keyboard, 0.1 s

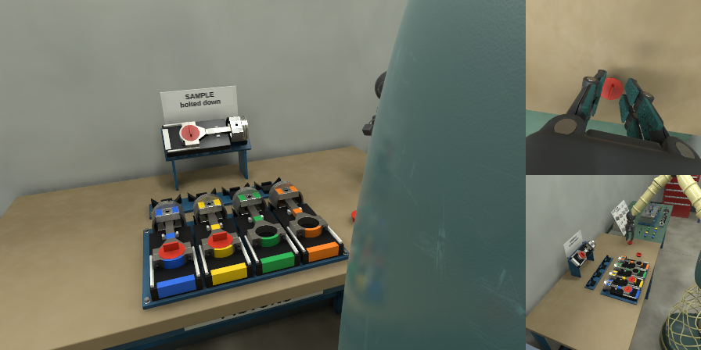R 334 399 914, 0 100 0, -22 0 98, 34. Base. Camera 473, -1 41 91, 100 4 0

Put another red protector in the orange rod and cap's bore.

> d5 f7 w2
